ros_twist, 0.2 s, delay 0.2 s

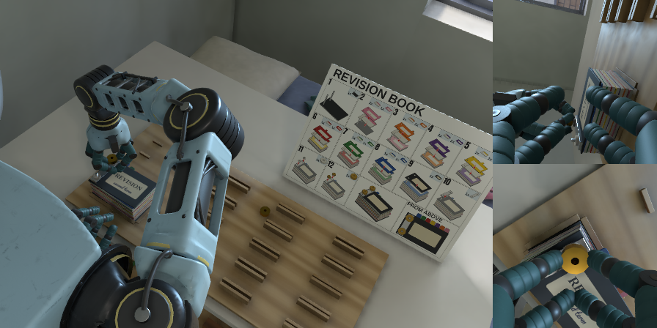R 406 129 89, 0 0 -100, 83 -56 0, 17, tips 19 -16 131, 19 17 131, -19 5 127, -19 -6 127. L 266 46 105, 99 -7 -10, -11 -17 -98, 17, tips 19 17 131, 19 -16 131, -19 -16 131, -19 16 131. Base. Camera -67 -373 897, 60 24 -77, 47 -88 9

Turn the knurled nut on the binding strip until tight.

right_twist: {linear: {x: -0.002, y: 0.001, z: -0.002}, angular: {x: 0.00, y: 0.00, z: 0.00}}
right_gripper: {position: 0.024}
right_thumb: {thumb_x: 0.000, thumb_y: -0.028, thumb_z: 0.003}
right_index: {index_x: 0.000, index_y: 0.033, index_z: 0.005}
right_middle: {middle_x: 0.000, middle_y: 0.025, middle_z: 0.003}
right_ring: {ring_x: 0.000, ring_y: -0.025, ring_z: 0.003}
left_twist: {linear: {x: 0.000, y: 0.000, z: 0.000}, angular: {x: 0.00, y: 0.00, z: 0.00}}
left_gripper: {position: 0.017}
left_thumb: {thumb_x: 0.000, thumb_y: 0.000, thumb_z: 0.000}
left_index: {index_x: 0.000, index_y: 0.000, index_z: 0.000}
left_middle: {middle_x: 0.000, middle_y: 0.000, middle_z: 0.000}
left_ring: {ring_x: 0.000, ring_y: 0.000, ring_z: 0.000}
cmd_vel: {linear: {x: 0.000, y: 0.000}, angular: {z: 0.00}}
